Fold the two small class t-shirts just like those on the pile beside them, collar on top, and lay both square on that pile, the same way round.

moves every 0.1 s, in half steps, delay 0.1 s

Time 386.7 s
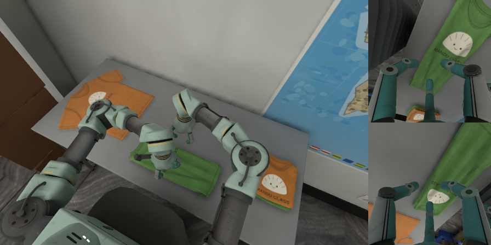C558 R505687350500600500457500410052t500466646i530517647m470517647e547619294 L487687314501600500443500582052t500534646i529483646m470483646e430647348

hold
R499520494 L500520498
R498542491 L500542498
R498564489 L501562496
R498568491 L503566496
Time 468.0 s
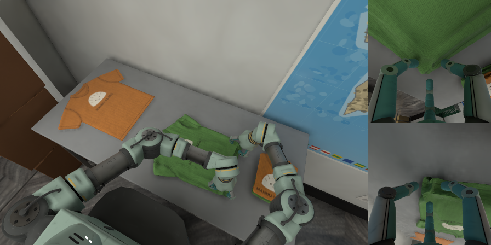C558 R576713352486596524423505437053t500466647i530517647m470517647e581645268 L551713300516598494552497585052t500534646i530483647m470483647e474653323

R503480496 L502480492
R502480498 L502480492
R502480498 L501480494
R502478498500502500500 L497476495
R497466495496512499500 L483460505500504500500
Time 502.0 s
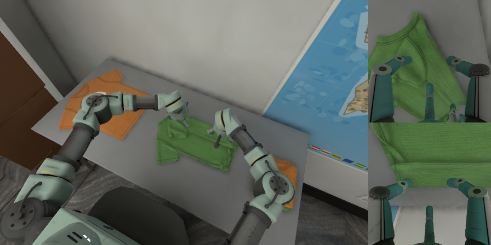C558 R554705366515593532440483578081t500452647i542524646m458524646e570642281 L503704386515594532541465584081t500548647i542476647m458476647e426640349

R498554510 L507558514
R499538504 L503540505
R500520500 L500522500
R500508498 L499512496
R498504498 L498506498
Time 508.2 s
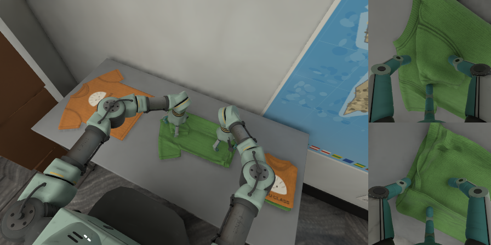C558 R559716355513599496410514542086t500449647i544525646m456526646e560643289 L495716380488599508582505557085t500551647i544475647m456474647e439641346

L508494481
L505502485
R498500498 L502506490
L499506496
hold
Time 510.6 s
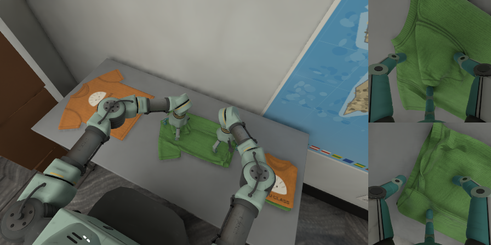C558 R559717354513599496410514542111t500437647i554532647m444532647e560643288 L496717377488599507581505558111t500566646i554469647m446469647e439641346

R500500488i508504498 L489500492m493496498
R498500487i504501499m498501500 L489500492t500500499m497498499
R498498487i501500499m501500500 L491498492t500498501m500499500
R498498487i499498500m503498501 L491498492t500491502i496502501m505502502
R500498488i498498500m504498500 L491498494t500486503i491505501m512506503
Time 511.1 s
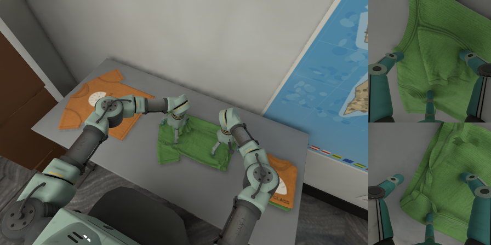C558 R559717353513599496410514542126t500434647i564537646m436537646e562643287 L494717376488599507581505558125t500573645i557467647m435464645e437641347

R502500490i497497500m504497500 L491500496t500481502i483510501m520510503
Ri496497501m504497501 Lt500479500i478513499m526514502
Ri496497501m504497501 Lt500486500i485508499m519511501
R498498498i496497501 Lt500493499i494503499m509506499
Ri495497501m503497501 Lt500495499i499500499m503502498
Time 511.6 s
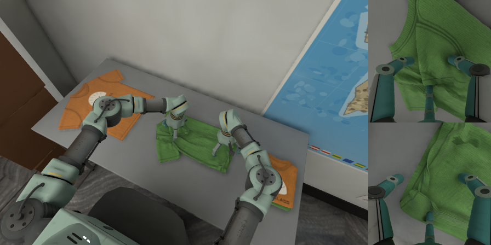C558 R559717351513599496410514542120t500434647i561535646m441534646e564643286 L493717375489599507581505558076t500549647i536479647m458475648e435641347

Rm503497500 Lt500495499
Ri496498501 L498500498t500492499i497502499m504502499
Ri496498501m503498500 Li498501500m502502500
Li499501500
Rm501499501 Lt500497500m501501500
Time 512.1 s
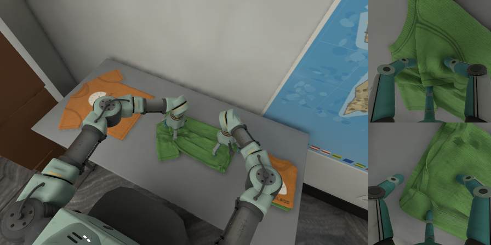C558 R559717351513599496410514542115t500434647i558533646m444532646e564643285 L493717375488599507581505558066t500541646i533480646m462478647e435641347

hold
Ri497499501
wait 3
Rm500499500
Rm499500500
Ri498499500
hold
hold
Ri499500500
hold
hold
Rm499500500
Ri500500501
hold
Rm499500499
hold
hold
R498494498 L498490498
R498484498i500500499 L496482497
R498474498 L494472489
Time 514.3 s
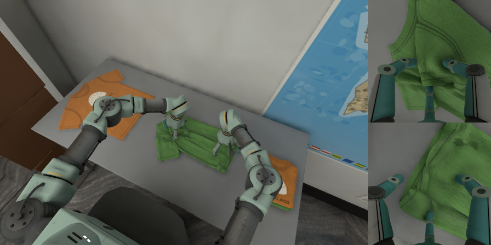C558 R559717351513599496410514542116t500434647i556533647m443533646e564642286 L493717375488599507581505558065t500539646i533481646m462478647e435641347

R499464496m500500501 L492466480
R496458491i501500500m501500501 L491460476
R495454487 L492454480t500506501i505497501
R495454485 L491454484t500514501i512493501m492495500
R495456487 L495456485t500521500i519489500m485491500
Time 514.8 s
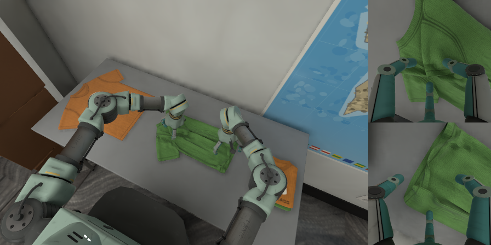C558 R559711350514599496410514542116t500434647i557533646m443533647e565638285 L492710372488599508581505558065t500539646i534480646m462478647e432636348

R494468489 L496468489t500521500i519489500m482489500
hold
Lt500507500
hold
Lm499500500
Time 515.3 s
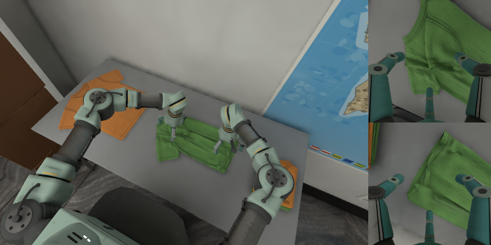C558 R558705349514599496410514542116t500434647i557533647m443533647e567634283 L491705370488599507581505558113t500565647i556468647m444467647e431632348

hold
hold
R495488487502492502500t500508500i493496500m507496500 L493486484498508498500t500490500i494504500m507504500
R491478476501484504500t500512500i489494500m510494500 L487476473496516497500t500487500i491506500m510506500
R488470467501480506500t500511500i490494500m510494500 L483466462497520495500i491506500m510506500
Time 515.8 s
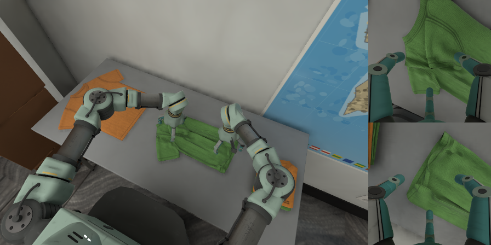C558 R558704348513599496410513540108t500438647i554531647m446531647e567634283 L491704370489599507582505556106t500560647i554469647m446469647e431632348

R485468464501478506500t500507500i489494500m510494500 L482468456497522495500i490505500m510506500
R483470462501478506500i489494500m510494500 L482470456497522495500t500497500i490505500m510506500
R484474460501478506500t500504500i490494500m510494500 L483474454495522497500t500497500i490505500m510506500
R484478460499478506500t500506500i490494500m510494500 L483478454495522497500t500494500i490506500m510506500
R484478460499478506500t500508500i490494500m510494500 L483480452495522497500t500492500i490506500m511506500
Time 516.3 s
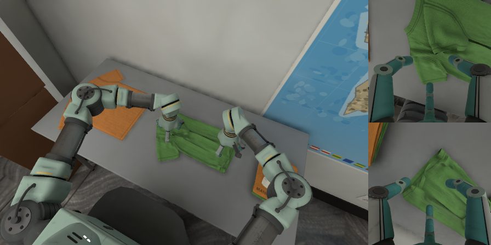C558 R555699341509600499404509525077t500449647i538522647m462522647e574630276 L487698361493600506591504542077t500551647i539477647m461478647e423628349

R482480460499478506500t500512500i496498500m505497500 L483482452495522495500t500489500i495503500m505502500
R480482457501478506500t500512500i496498500m505497500 L484484450495522495500t500488500i495503500m505503500
R482486458501478506500t500502499i496498499m504498499 L484486450495522497500t500497499i495503499m505503499
R480488457501478506500t500508498i485492496m514492496 L484490450495522497500t500491497i484509495m515509495
R482492458499478506500t500502500i498499500m502499500 L484492450495522497500t500497499i497502499m503502499
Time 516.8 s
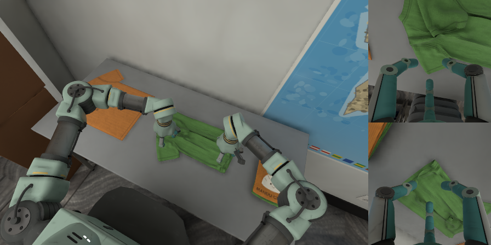C558 R551695332505600500401505509055t500461646i529517646m471517647e580628270 L484695351497600503596502527054t500538646i529483647m471484646e417626350

R480496457499478506500t500510498i493496497m509495497 L482498449495522495500t500490498i492505497m508505497
R483506462499478506500t500501501i506503502m494504502 L483506452497522495500t500500501i507496502m493496502
R484514466501478506500 L486514458496522497500
R490514478i506503502 L491514472496516497500
hold
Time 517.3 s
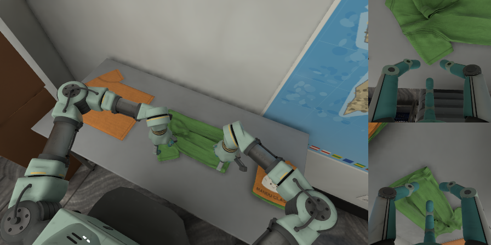C558 R548696324501600500400501493049t500467646i527516646m473516647e584629265 L481696341500600501599500511048t500533646i527484646m473484646e413627350

Lt500501501
L498498498500500500500
R498498498
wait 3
R498500500
hold
hold
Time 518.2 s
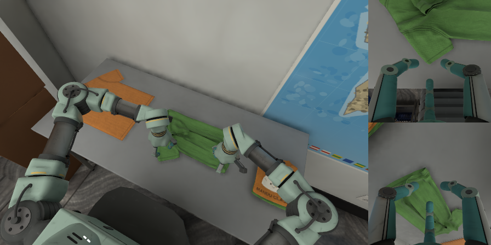C558 R547697323500600500400500492052t500466647i529517646m471517647e584630264 L481697340500600500600500509051t500534647i529483646m471484646e412628350

hold
R498516500 L498516498
R496536499 L498536498
R496552499 L499554496
R494556499 L498558498
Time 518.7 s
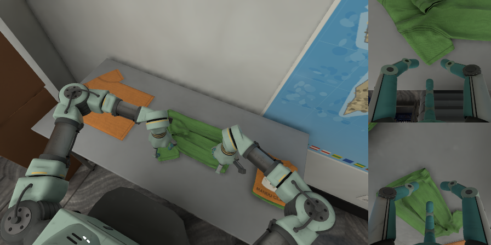C558 R547701324500600500400500492052t500466647i529517646m471517647e584631264 L481701340500600500600500509051t500534647i529483646m471484646e412629350

R494556501 L498558498
R494556501 L496558497
R494554501 L497556495
R494552499 L497554495
R496536499 L499538496
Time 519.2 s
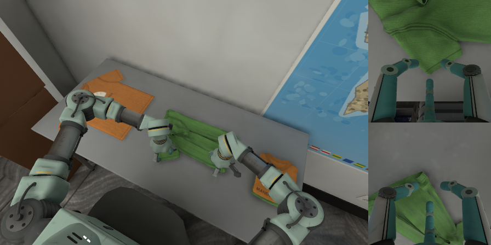C558 R546714324500600500400500492052t500466647i529517646m471517647e583639266 L481714339500600500600500508051t500534647i529483646m471484646e413637351

hold
hold
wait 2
R498498498 L498498500
R498502498 L498500500
R498504498 L498502500
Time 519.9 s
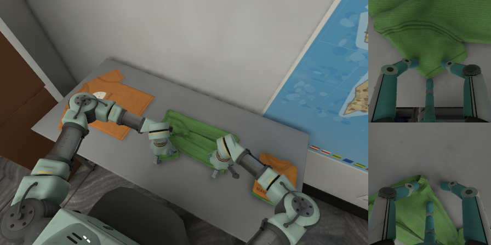C558 R546717324500600500400500492052t500466647i529517646m471517647e583642266 L481717339500600500600500508051t500534647i529483646m471484646e414641350

R498506498 L498504498
R498506500 L498506498
R498506500 L498506498
hold
R500504498498498500500m499500500 L498504500500500502500m499499501
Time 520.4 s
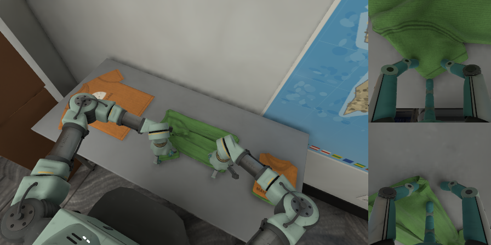C558 R546718324500600501400500492051t500466646i529517646m471517647e583643266 L481718339501600500600499509051t500534647i529483646m471484646e414641350

Lt500499500
hold
Li501500501
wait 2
Rt500504500i496498500m503498500 Lt500495500i496502501m504502501
R500504500 L498504500i496503500m504502500
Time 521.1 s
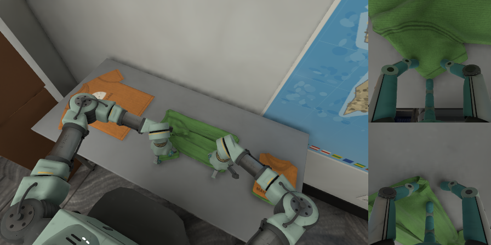C558 R546718324500600500400500491051t500467646i529517646m471517646e583643266 L481718339500600500600500509050t500533647i529483647m471483646e414641350

Rt500504500i496498500 L500504500t500495500i496503500m504502500
R500504500t500504500i496498500m503498500 L500504502t500495500i495503500m505503500
R500504500t500504500i496498500 L500502502t500495500
R502504500i496498500m503498501 L500502502t500495500i496502500m504503500
Rt500503501i496497500m503498501 L500504502t500495500i496503500m504503500
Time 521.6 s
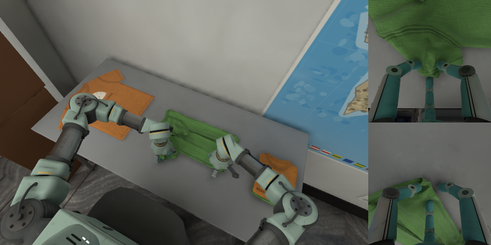C558 R546718325500600500400500491039t500473646i523514646m475515646e582643266 L481718340500600500600500508035t500525647i522487647m477487647e414641350

R502504500t500503501i496497500m503498501 Lt500495500i496503500m504502500
Rt500504500i496497500m503498500 L500502500t500495500i496502500m504502500
R502504500t500505500i496498500m504497500 L500502500t500496500i496502500m504502500
Rt500504500i496498500 L500504502t500496500i496502500m504502500
R500504500t500504500i496498500m503498500 L500504502t500496500m504502500
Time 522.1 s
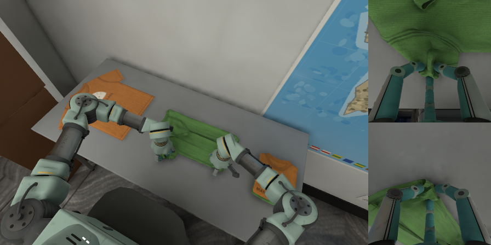C558 R547718325500600500400500491027t500479646i517510647m480512646e582643267 L481718340500600500600500509021t500518646i517490646m483490646e414641350

R500504500t500504501i496498500m503498501 L500502502t500496500i497502500m504502500
R500504500t500504501i496498500m503498501 L500502502t500496501i497502501
R500504500t500504501i496497500m503497501 L500504502t500496501i497502501m503502501
Rt500505500i495497500m504497500 Lt500496500i497502500m503502500
R502504500t500505500i495497500m504497500 L500504502t500495500i496503500m504503500
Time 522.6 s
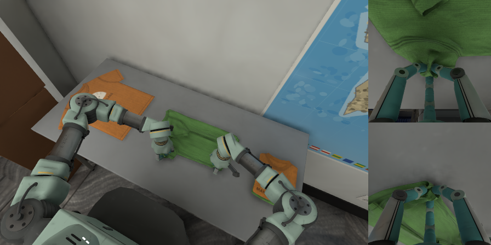C558 R547718326500600500400500491015t500486647i512507647m484510647e582643267 L482718341500600500600500509010t500511647i512493647m488493647e414641350

Rt500505500i495497500m504497500 L500504502t500495500i496503500m504503500
R502504500t500505500i495497499m504497500 L500504502t500499500i496503500m504503500
Rt500505500i494497499m504496500 L500506502t500500499i495504499m501501499
R500506500t500505500i493496499m504496500 L500506502t500493497i493505496m507504496
R500506500t500500499i497498498m505496499 L500504502t500483491i483510488m518510488
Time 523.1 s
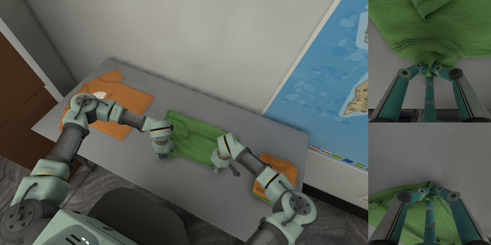C558 R547718326500600500400500491006t500491647i509506648m489508647e582643267 L482718341500600500600500509006t500511647i509494647m489494647e415641350

R500506500t500507496i490494494m507494496 Lt500476486i474515479m528515480
R500504498t500517491i479487485m518488488 Lt500475484i472517476m529517477
Rt500524486i470482476m527483479
R501504496t500526484i468481473m529482477 L498504498
Ri468480473m528482477
hold
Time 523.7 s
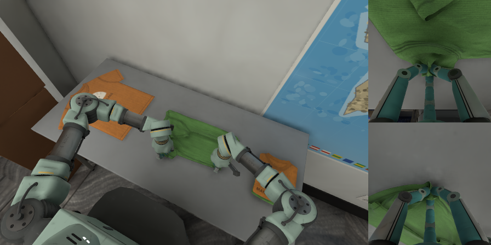C558 R547718327500600500400500491003t500493647i508506648m491507647e582643267 L482718342500600500600500509003t500508647i508494647m491495646e415641350

hold
R499498496 L497496495
R497492493500502500500 L495490493
R496486491 L496482491
R496482491500502500500 L494476489
R490480480 L488472477
R486480469 L482472466
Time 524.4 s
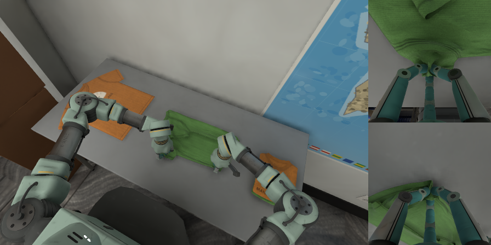C558 R547717326500600500400500492003t500493647i508506648m491507647e582642267 L482716341500600500600500509003t500508647i508494647m491495646e414640351

R482482460 L478472457
R480482459 L478474455
R480486459 L478480455
R480492459 L478488457
R480496459 L480494459
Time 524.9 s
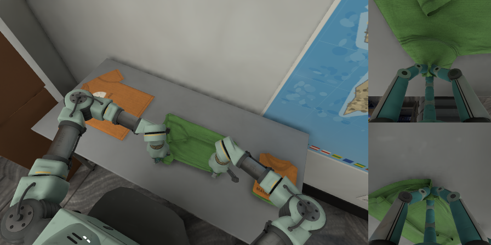C558 R543714319500600500400500492003t500493647i508506648m491507647e585640263 L478711333500600500600500509003t500508647i508494647m491495646e412637351

R480498459 L480496459
R480496459 L480498459
R480496457 L480498459
R480496457 L480496459
R480496459 L480496459
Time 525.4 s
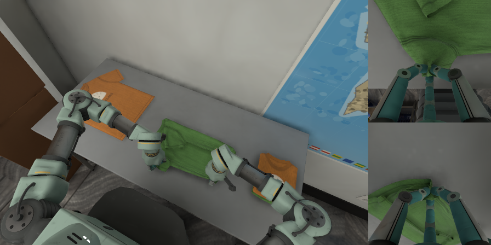C558 R539713310500600500400500492003t500493647i508506648m491507647e587641260 L474711324500600500600500509003t500508647i508494647m491495646e411637351

R480496459 L480496457
R481496462 L480496459
R486498471 L486496471
R493498484
hold
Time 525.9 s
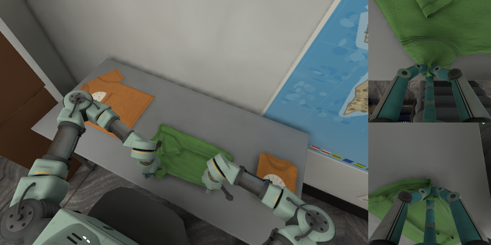C558 R536713302500600500400500492003t500493647i508506648m491507647e588641257 L470710316500600500600500508003t500508647i508494647m491495646e411638351

hold
hold
hold
R500492502498500502500 L501486506498500500500
R501486504496500501500 L505472513496500501500
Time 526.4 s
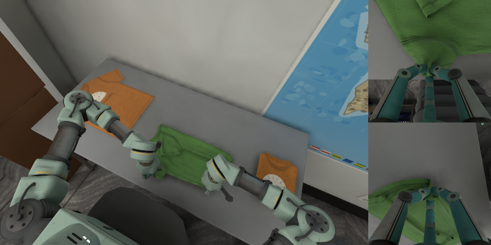C558 R536713302500600500400500492003t500493647i508506648m491507647e588641257 L470710316500600500600500509003t500508647i508494647m491495646e411638351

R502480509495500503500 L509462524494500501500
R504480511495500503500 L513462527493500503500
R505482513495500503500 L514468531
R505484513494500501500 L516470532495500503500
R507486514494500501500 L516474534495500503500
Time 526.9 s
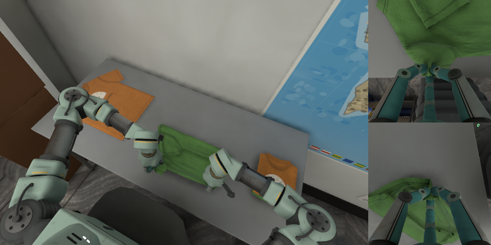C558 R536710304498600496400497492003t500493647i508506648m491507647e588640258 L472704321498600496600502509003t500508647i508494647m491495646e410634351

R507488516494500501500 L517476536493500503500
R509490516495500503500 L517480538
R507492518495500503500 L518484540496500501500
R507494516495500503500 L518490540495500503500
R507496518495500503500 L518492540495500503500
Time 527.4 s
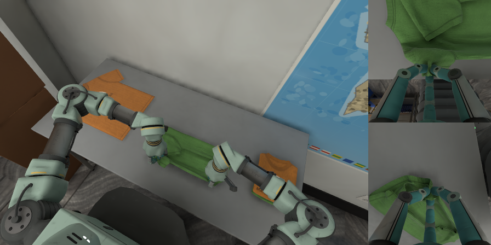C558 R538708307496600492400495492003t500493647i508506648m491507647e587638260 L476699329497600492600504508003t500508647i508494647m491495646e411631351

R509496518495500503500 L518496540495500503500
R509498518493500503500 L518496540496500501500
R509498516 L518500540494500501500
R507500516494500501500 L518502540494500501500
R507502516496500501500 L518508540495500503500
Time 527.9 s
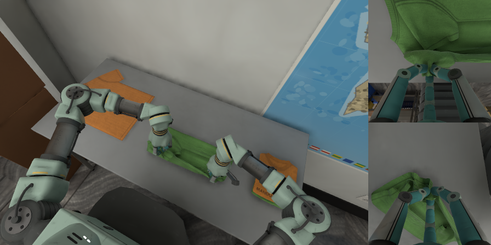C558 R540708311494599488401493492003t500493647i508506648m491507647e585637263 L480699338495599487599506508003t500508647i508494647m491495646e414630350

R507504518493500503500 L518510540495500503500
R509506516495500503500 L517514538495500503500
R507506516495500503500 L517514538495500503500
R507508514495500503500 L517518536496500501500
R505508515496500501500 L517520536496500501500
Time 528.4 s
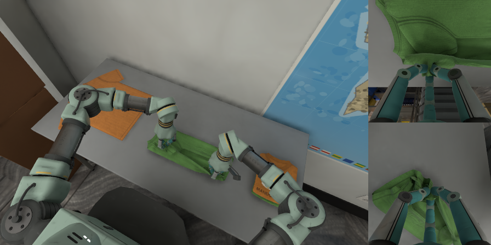C558 R542709315492598484401491492003t500493647i508506648m491507647e583638266 L484702347492598483599509508003t500508647i508494647m491495646e419631350

R507510514494500501500 L514524533496500501500
R505510513493500503500 L514526531495500503500
R506512511 L512528531495500503500
R504512511495500503500 L514530529495500503500
R504514509496500501500 L513532527495500503500
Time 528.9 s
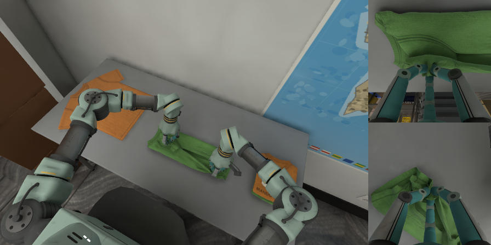C558 R543712318490597479401489493003t500493647i508506648m491507647e581639269 L488708354491597479599511507003t500508647i508494647m491495646e426634349

R504514509494500501500 L512530523496500501500
R503510505496500501500 L507522516
hold
L498502502500500500500
R498496498
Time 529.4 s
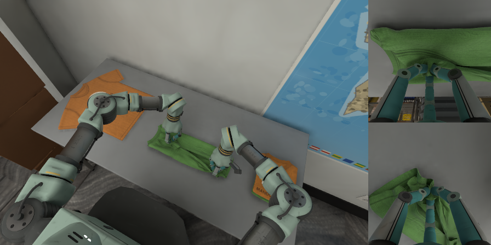C558 R544715320489597476401487493003t500493647i508506648m491507647e579641271 L490713358490597477599512507003t500508647i508494647m491495646e431638348

hold
L498496498
hold
R498490498498500502500 L498492498498500502500
R501478496495500503500 L495484495493500503500
R501468496491500504500 L494478491491500506500
R501462494489500506500 L494474489489500506500
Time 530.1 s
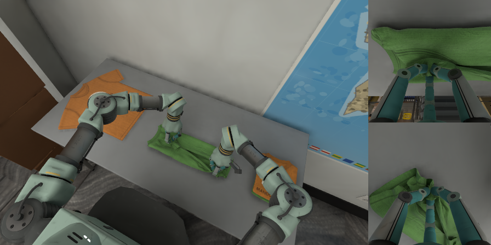C558 R544713320488596475401486493003t500493647i508506648m491507647e579640271 L490712358489596475599513507003t500508647i508494646m491495646e432638348

R499460494487498505500 L494474489489498506500
R499458494487498505500 L494472491487498505500
R500466498487498505500 L492474488489500506500
R504480503489500506500 L492480488
R506494509489500506500 L493486486
